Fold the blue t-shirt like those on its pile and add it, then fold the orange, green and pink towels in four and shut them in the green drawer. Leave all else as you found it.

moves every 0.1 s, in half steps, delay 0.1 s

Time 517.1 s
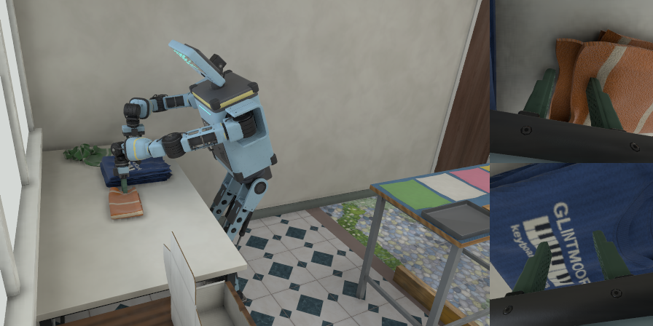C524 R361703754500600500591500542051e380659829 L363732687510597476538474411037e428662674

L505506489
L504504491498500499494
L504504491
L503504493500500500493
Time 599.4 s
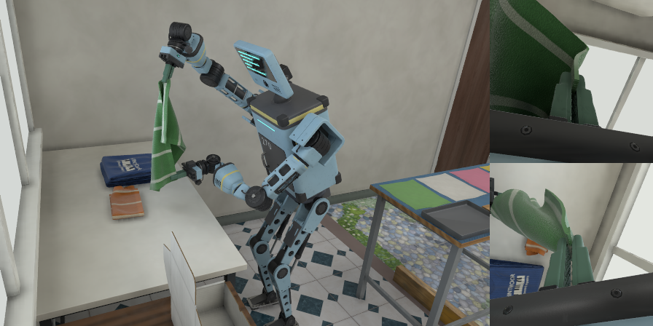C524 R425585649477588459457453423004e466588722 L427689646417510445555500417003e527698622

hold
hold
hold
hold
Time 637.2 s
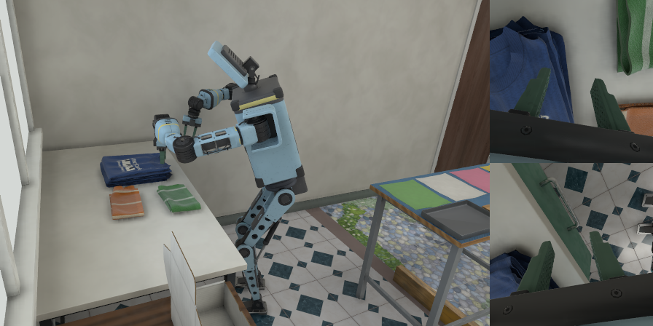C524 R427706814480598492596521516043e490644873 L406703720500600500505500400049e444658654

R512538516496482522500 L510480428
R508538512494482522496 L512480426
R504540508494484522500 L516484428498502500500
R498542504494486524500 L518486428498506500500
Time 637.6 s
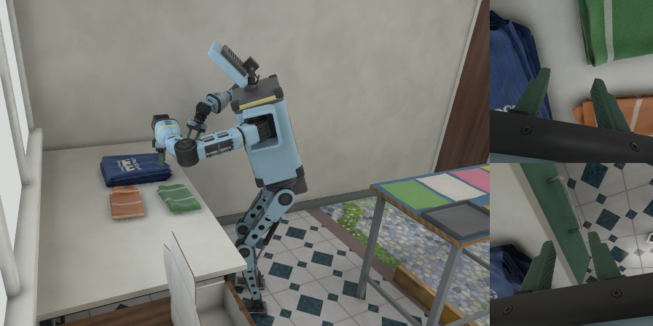C524 R430714817466593485589537528039e502644877 L408699704500600500505500400049e447656640

R494548500492490526500 L522488428500512500500
R490552500492494528497 L524488428500518500500
R486556498492498528500 L526488430500520498500
R484558498490498528500 L528488432500518498500
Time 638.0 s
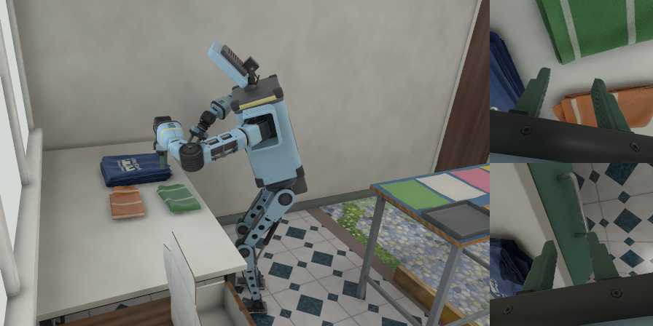C524 R428725817450583477578555530036e507645878 L413696689499600500495500400049e454655626

R482560496490496526500 L528490434498518500500e540484442
R482560496492496524500 L530492436498518500500
R478562494494496524500 L530494438500516498500
R478564494494496524496 L532494440500516498500
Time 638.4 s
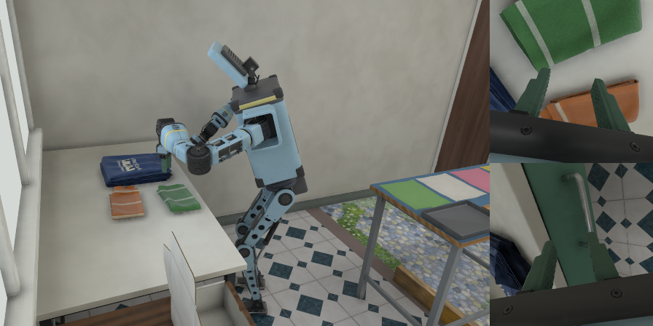C524 R424738816436571470566571527036e505652876 L419694675500600500481500402049e463652614

R476564490492496524500 L532494442500516500500
R474564488492498524500e528598468 L534496444500516500500
R478556490494498520500e534596464 L530498452498512500500
R484544494496500514500e532578466 L522498464498510500500
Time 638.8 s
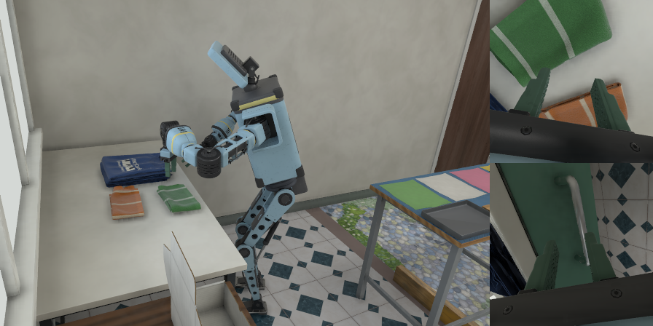C524 R419752813426557464552582524032e507669871 L426693662500600500470500405049e474650604

R488524498e522546476 L512500480500506498500
R494508500500500504500e510518488
Re502502498 L500500500
hold
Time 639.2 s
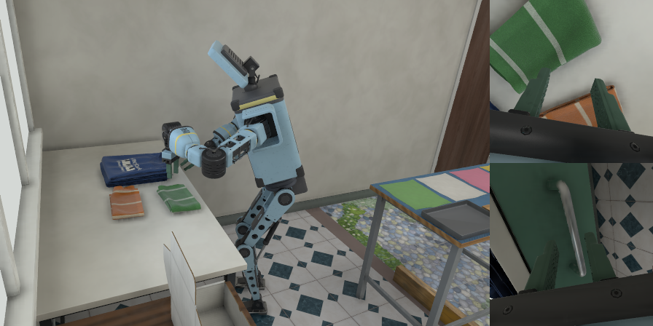C524 R417756813423553463548585523032e512680866 L428693659500600500467500406049e479649600

hold
R496500498
R492506496500500500497
R486510494500500500497
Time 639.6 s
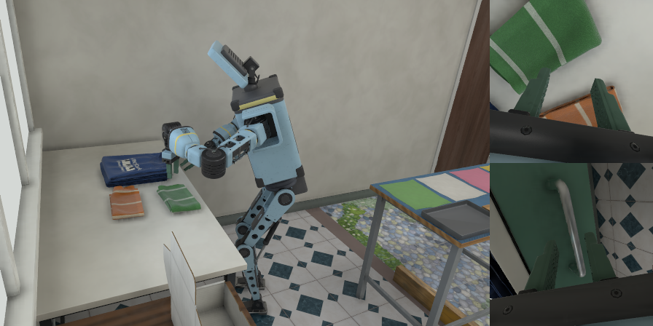C524 R417757812423553463548585523031e512681866 L429693659500600500467500406049e479649600

R482514492
R480516490
R480518490
R478516490
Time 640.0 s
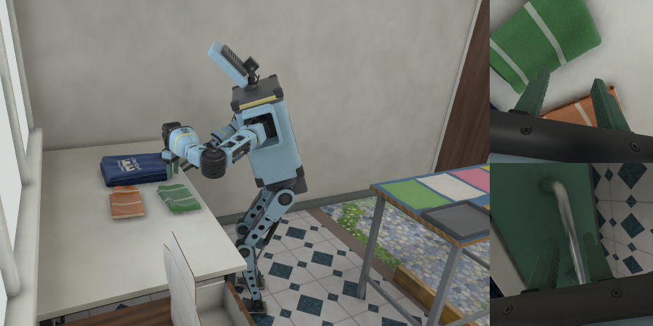C524 R413760810423553463547585523029e509684863 L429693659500600500467500406049e479649600

R480516490
R482514494
R488510494
R494506496
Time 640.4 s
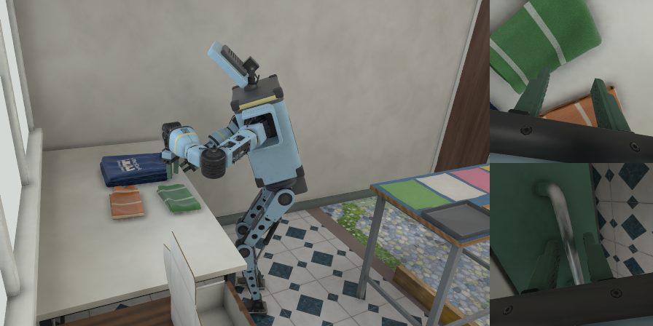C524 R409763809423553463547585523029e506688860 L428693659500600500467500406049e479649600

hold
hold
R500500502500500500471
hold
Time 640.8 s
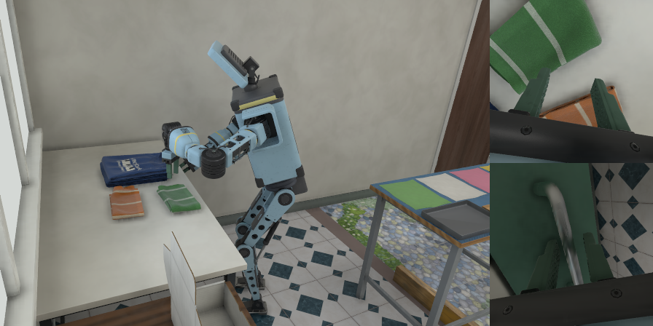C524 R409764808423553463547585523029e505688859 L428693659500600500467500406049e479649600

hold
R500502500
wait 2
R506502502
R512502506
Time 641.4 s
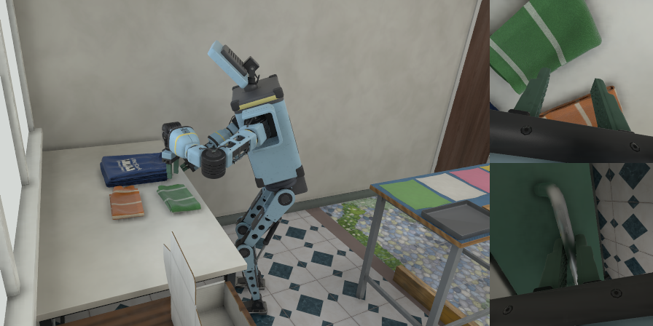C524 R408763808423553463548585522012e505688859 L429693659500600500467500406049e479649600

R522502510
R530502514
R538502516 L504498500
R538502516
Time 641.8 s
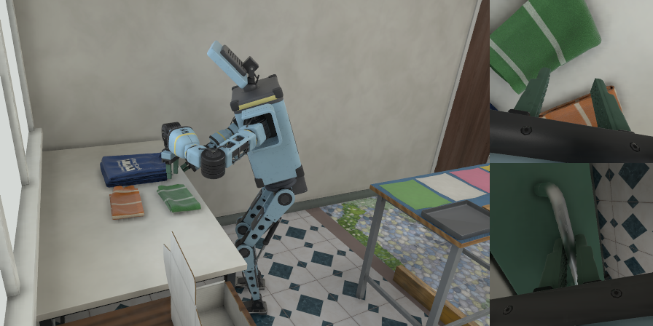C524 R411763809423552463547585522012e508689859 L428693659500600500467500406049e479649600

R536502516
R536502516
R536502516
R536502516
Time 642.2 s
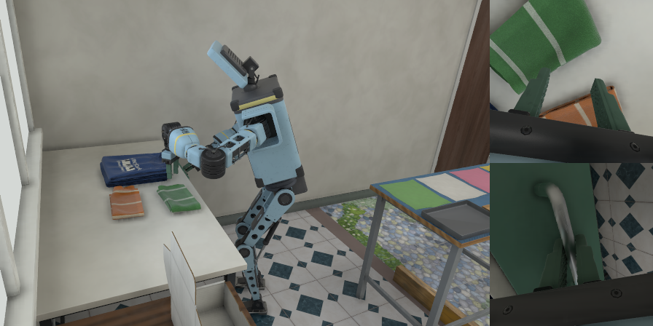C524 R416763812423552463547585522012e514689860 L428693659500600500467500406049e479649600

R536502516
R536502516
R532502514
R526502510
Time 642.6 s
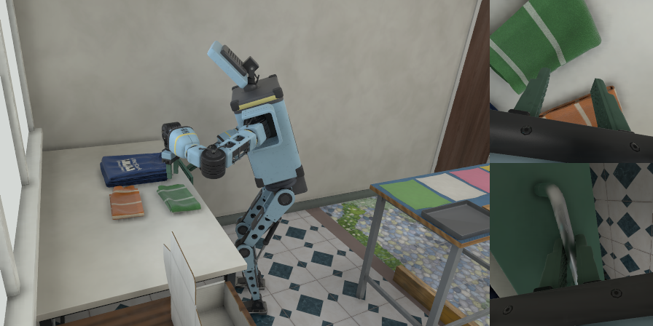C524 R421763814423552463547585522012e521689860 L428693659500600500467500406049e479649600

R518502508
R514502506
hold
hold
R520502508
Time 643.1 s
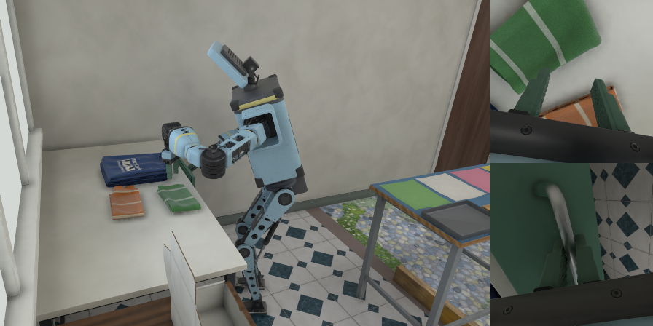C524 R423763815423552463547585522012e523689860 L428693659500600500467500406049e479649600

R528502512
R536502516
R542502518
R546502520
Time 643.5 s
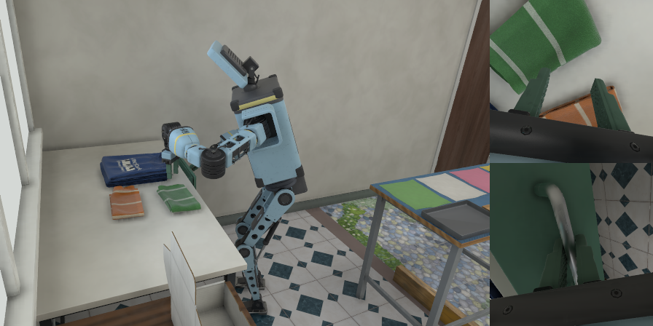C524 R426763817423552463547585522012e527689860 L428693659500600500467500406049e479649600

R548504520
R548504520
R548504520
R548504520
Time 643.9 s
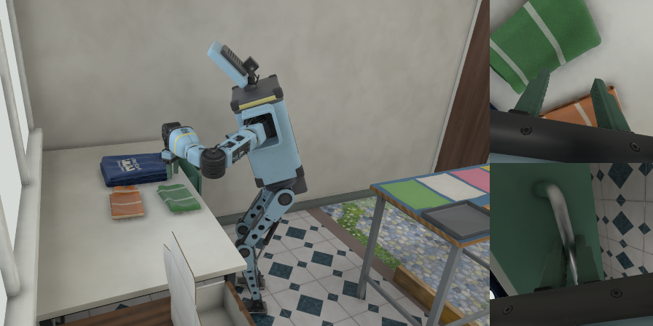C524 R433763820423552463547586521012e537690858 L428693659500600500467500406049e479649600

R546504520
R546504520
R546504520504500498500
R548504520
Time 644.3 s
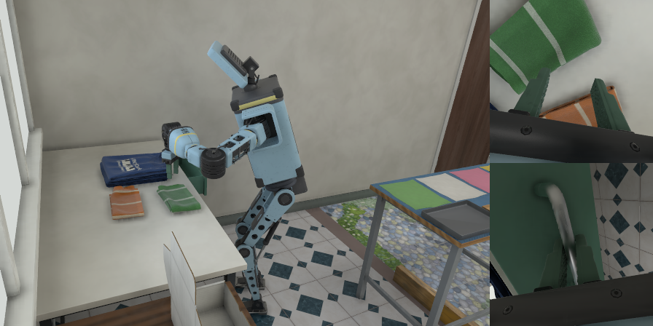C524 R441763824423552463547586521012e546690855 L428693659500600500467500406049e479649600

R548504520
R548504520
R548504520
R546504520
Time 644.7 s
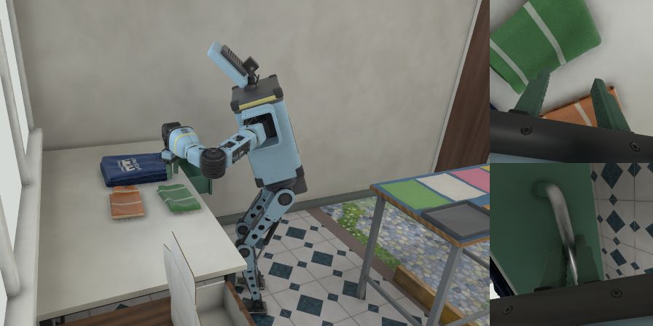C524 R448763827423552463547585522012e553689852 L428693659500600500467500406049e479649600

R546504518
R548504520
R548504520
R540504516
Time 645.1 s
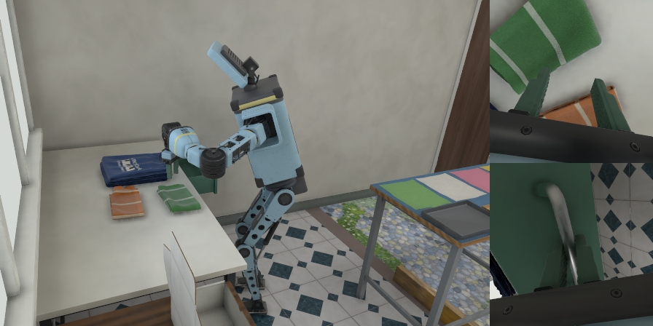C524 R456763830423552463547585522012e560688849 L428693659500600500467500406049e479649600

R532504512
R522504508
hold
R514504504
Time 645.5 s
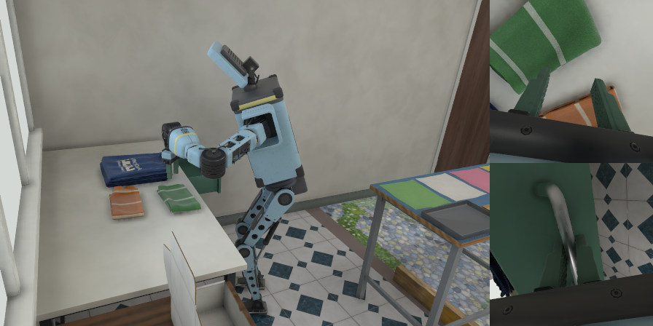C524 R460763833423552463547585522012e564688847 L428693659500600500467500406049e479649600

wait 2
R516504506
R520504506
R524504508
R526504510502498498500
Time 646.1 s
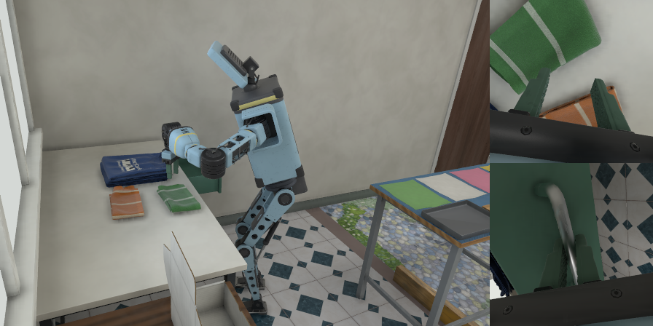C524 R461763833423552463547585522012e564687847 L428693659500600500467500406049e479649600

R526504510
R528504510
R528504512
R528504510
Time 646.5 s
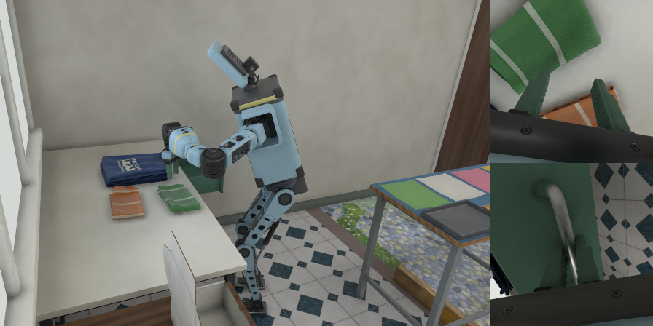C524 R464763834423552463547585522012e566687846 L428693659500600500467500406049e479649600

R524504510
R520504508
hold
hold
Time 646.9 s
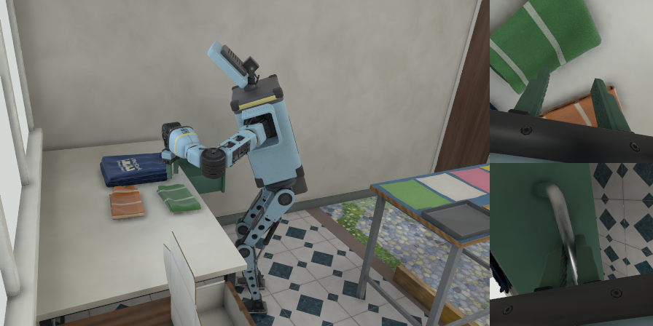C524 R466763835423552463547585522012e568686845 L428693659500600500467500406049e479649600

R514504506
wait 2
R516504506
R520504508
R524504510
R526504512
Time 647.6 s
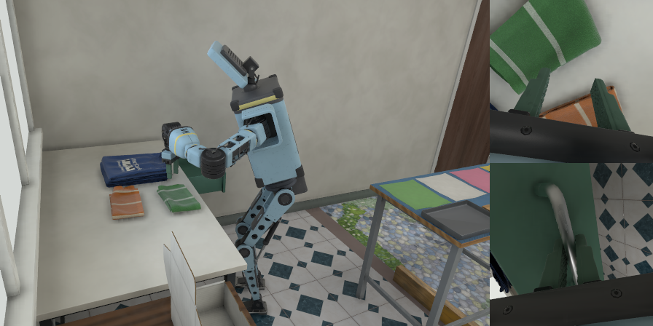C524 R467763836423552463547585522012e568686845 L428693659500600500467500406049e479649600

R528504512
R528504512
R526504512
R526504512
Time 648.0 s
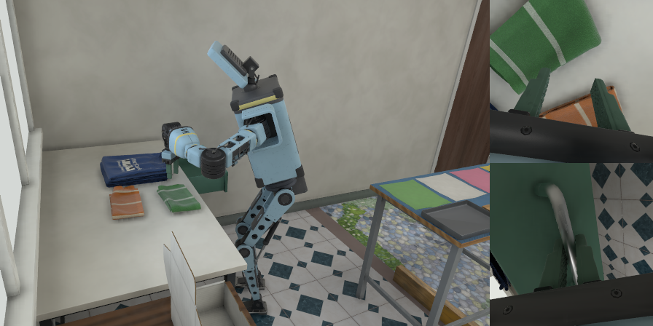C524 R470763837423552463547585522012e570685844 L428693659500600500467500406049e479649600

R524504510
R522504510
hold
hold
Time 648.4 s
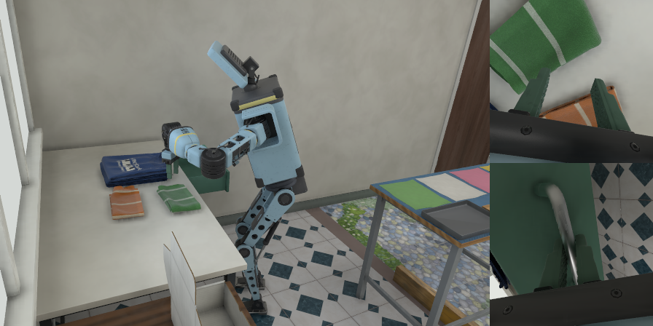C524 R472763838423552463547585522012e571685843 L428693659500600500467500406049e479649600

hold
R510504504
R508504504502500498510
R506504502502500498506
R504504502502500498517
hold
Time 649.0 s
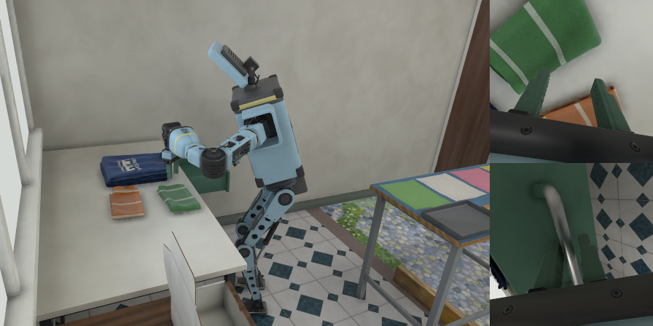C524 R473764839423553463548585522020e572685843 L429693659500600500467500406049e479649600

R498500498
hold
R502498502
R520492510
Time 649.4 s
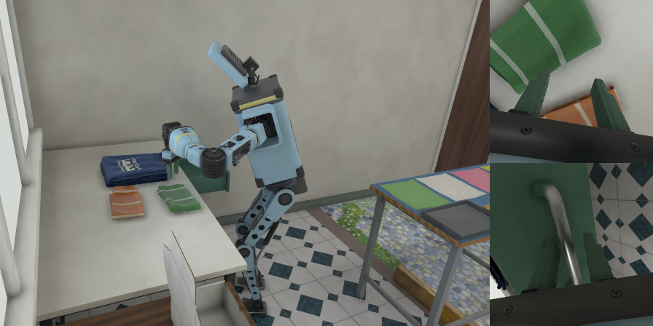C524 R473763838424553464548585522030e572684843 L429693659500600500467500406049e479649600

R538482518
R548470520500500502503
R544460520500500498500
R528458516502504488500
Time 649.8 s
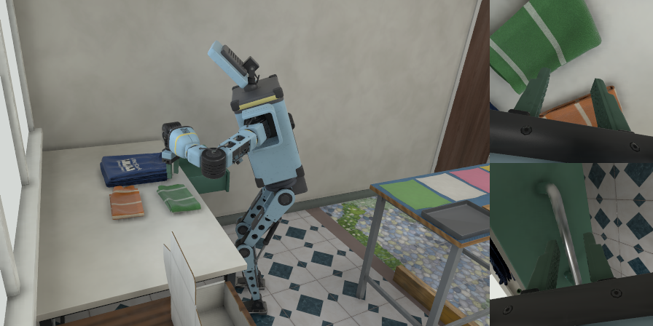C524 R480760841423553464548585522030e576680842 L429693659500600500467500406049e479649600

R510456510504506476500
R500450506504508470500
R496446504502510470500e451372596
R498458500502508478500e450400570
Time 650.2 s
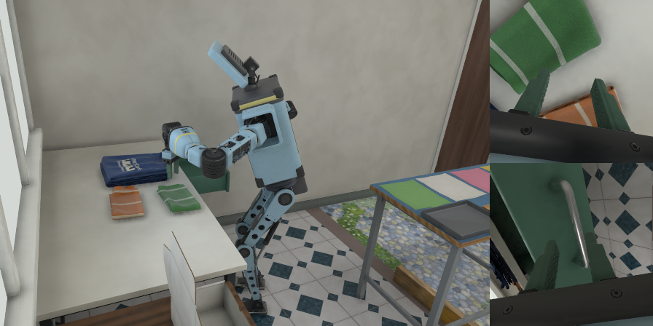C524 R484750844431565468561576522033e577661855 L429693659500600500467500406049e479649600

R498472496500504486500e464438540
R498478496498502490500e494478508
R500480500500502490500e520500486
R500480506502504490500e522502484
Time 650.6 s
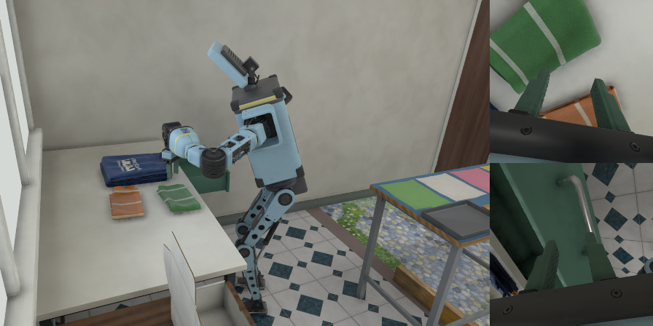C524 R483742844439574471571567520033e569646864 L429693659500600500467500406049e479649600

R500480506502506490503e514496490
R498470502500508484500e514494490
R494460504500514478503e516504486
R488456502502520474500e518520484
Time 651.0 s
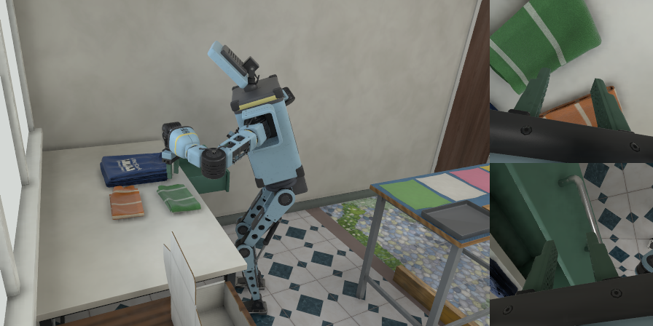C524 R483737845445579474578560518036e573645862 L429693659500600500467500406049e479649600

R480454498502522472504e506542488
R472454494502524472500e488554498
R466452492502524474503e468558508
R462452488502522474500e450558522
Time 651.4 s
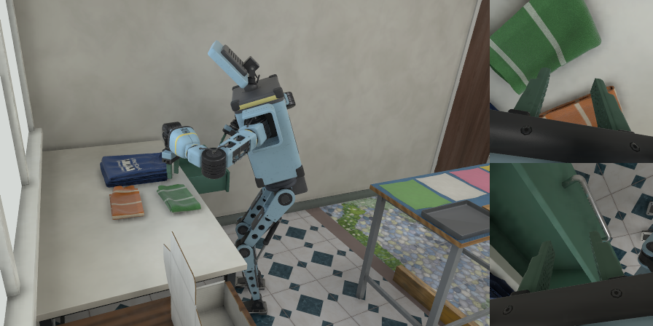C524 R479727844458589482590543506043e574653859 L429693659500600500467500406049e479649600

R460452486500520476503e428538536
R460456484500520476500e412510549
R458456482500518478500
R464464484500514482500
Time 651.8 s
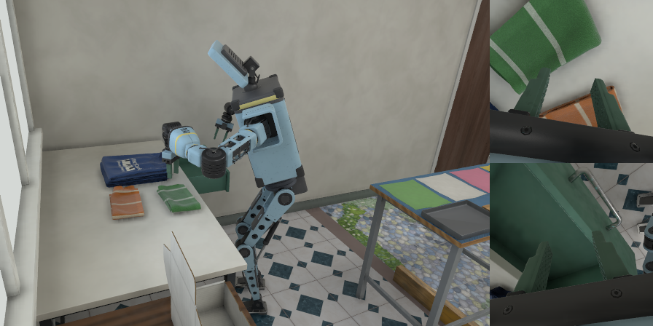C524 R470717842473596489596527492049e560661866 L429693659500600500467500406049e479649600

R472470488500512486500
R486484494
R496494498500502498500
R500500500
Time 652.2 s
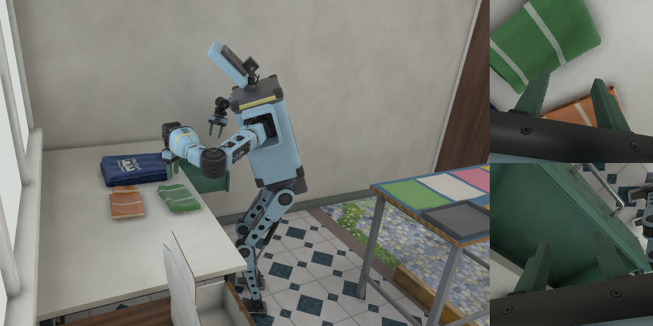C524 R464711839482598491597516484049e545657874 L429693659500600500467500406049e479649600

hold
hold
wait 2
R500502498498500500500
R498502492496500500500
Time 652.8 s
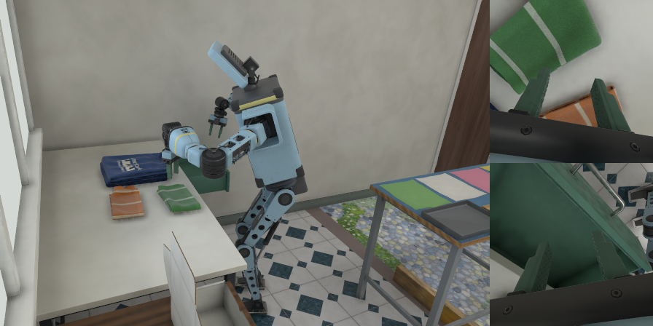C524 R464711839482598491597516484049e545657874 L429693659500600500467500406049e479649600

R496502486490500502500
R492502480486500506500
R490502474482502508500
R488500466478502508500
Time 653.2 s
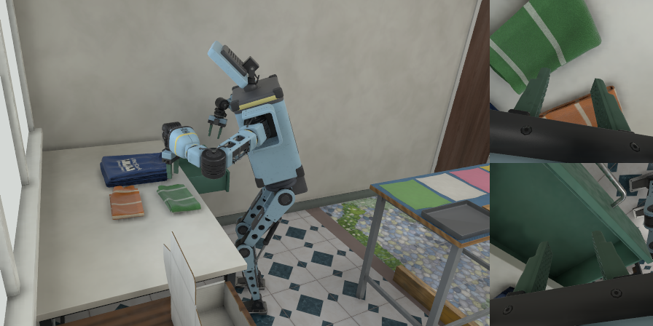C524 R463711836479596483597518482049e546658873 L429693659500600500467500406049e479649600

R484500460474502510500
R480496456470502512500
R474492452466504516500
R470486448462506518500
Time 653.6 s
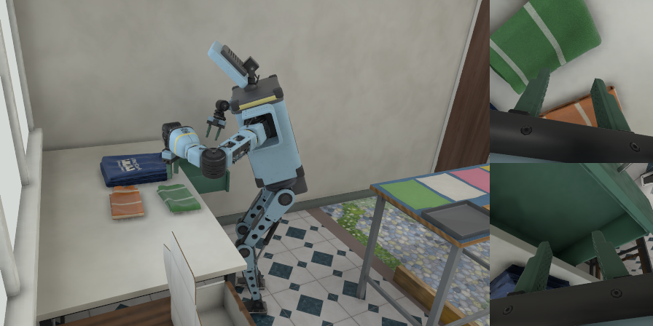C524 R459710827472589465595521476049e547661871 L429693659500600500467500406049e479649600

R464480446458508520500
R458472446454510522500
R454462448452512524500
R450454452450516526500
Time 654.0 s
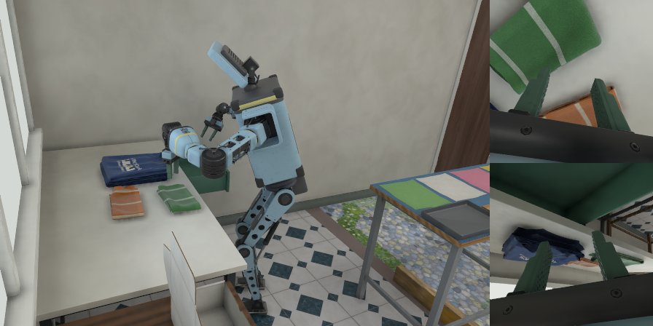C524 R451705815457569442589525463049e549669868 L429693659500600500467500406049e479649600

R444448458446520528500e502554468
R440442466444522528500e496552468
R436438478444526528500e492554464
R434436488442530526500e488560458
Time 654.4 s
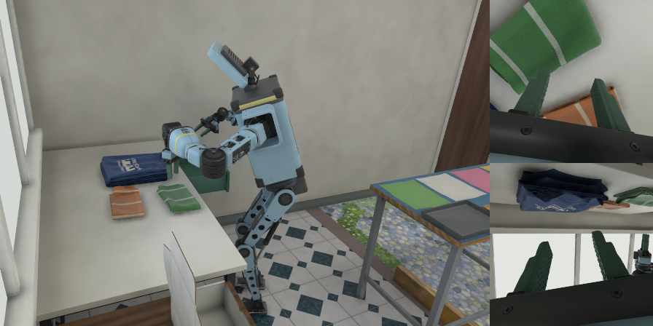C524 R439694807436531429577522440049e549681861 L429693659500600500467500406049e479649600

R432438500440532522500e482562456
R432444512438536520500e476562452
R430454520436538514500e470562448
R428470524436538508500e462562444
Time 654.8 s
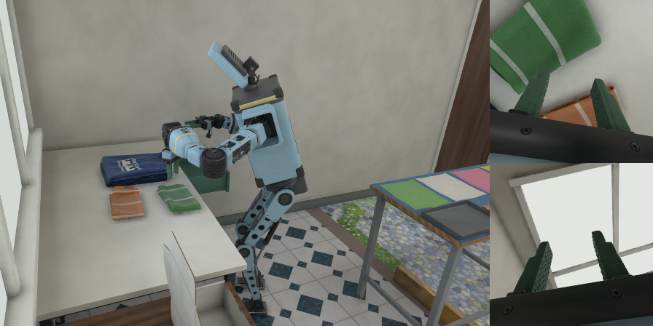C524 R424681807418490444557499418049e545693852 L429693659500600500467500406049e479649600

R426486522436536500500e452558442
R424504512436534492500e444554440
R418520492436528484500e432550438
R414536465440518474500e420544438
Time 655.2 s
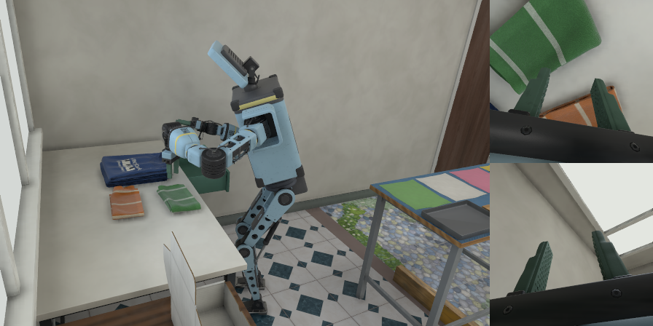C524 R407679810407473476534457416049e535706840 L429693659500600500467500406049e479649600

R414538438446508470500e412532441
R419540406454498464500e406522447
R427530382464488464500e402510455
R437524364472478466500e400500463
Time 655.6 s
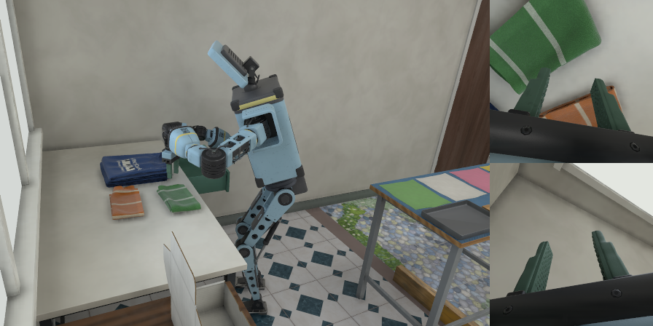C524 R389686794401489487517423438049e516713827 L429693659500600500467500406049e479649600

R447514354480472468500e400488467
R461508346488468468500e400480469
R475502342496464468500e402472471
R491500342502462470500e404466473
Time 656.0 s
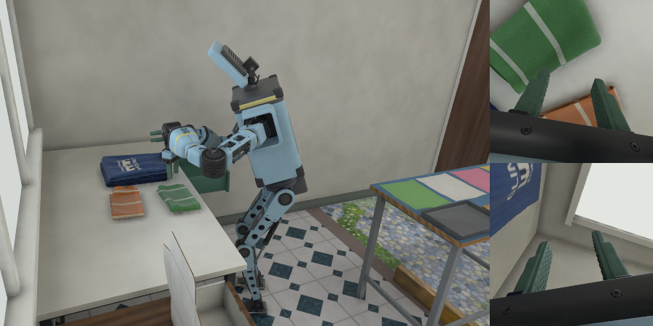C524 R379689762406510466509413451049e495712818 L429693659500600500467500406049e479649600

R505496346508460472500
R519500352514458472500
R531500364518458474500e416446474
R543504376522458476500e422442474
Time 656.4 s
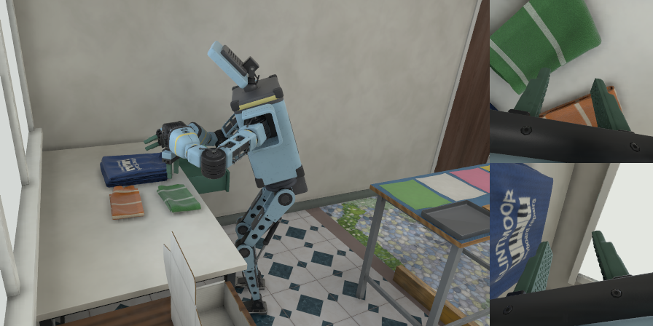C524 R382689729424531443506416446049e476704812 L429693659500600500467500406049e479649600

R551506392528460476500e426438476
R557510408530460478500e432434474
R558512426532462482500e438434476
R558512444534464484500e444432476
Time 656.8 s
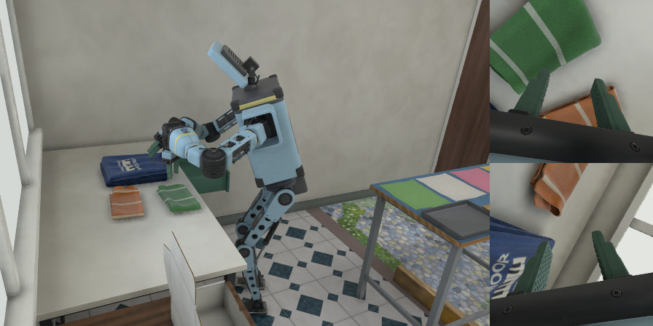C524 R393691707450555433511428432049e460691805 L429693659500600500467500406049e479649600

R556516460538466484500e450432476
R552512474538468486500e456430476
R548514488538472486500e462432478
R542510500536474486500e466434480
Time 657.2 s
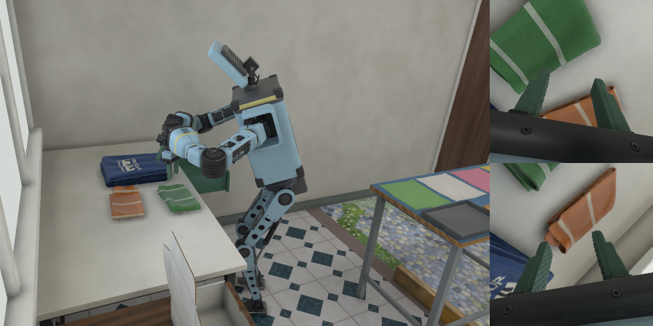C524 R405694699472577442523447418049e449677800 L429693659500600500467500406049e479649600

R538508508536476488500e472436480
R534506516534480490500e476438480
R528502520532482490500e480440482
R524500524532484490500e484444482
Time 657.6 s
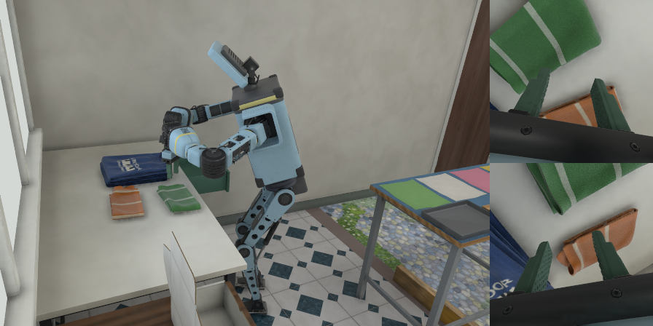C524 R413696702487591461534468412049e443663796 L429693659500600500467500406049e479649600

R518496526530486492500e488448484
R514494528528488494500e490452486
R514494528524490494500e492458488
R510492526522492494500e494462490
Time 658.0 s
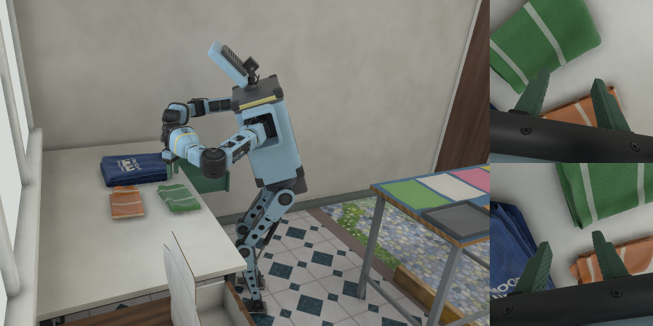C524 R416696708495598481542485410049e440652793 L429693659500600500467500406049e479649600

R508490524518494494500e496464490
R506492520516496496500e498472492
R504492518514496496500e498476492
R504494514512498496500e498482492
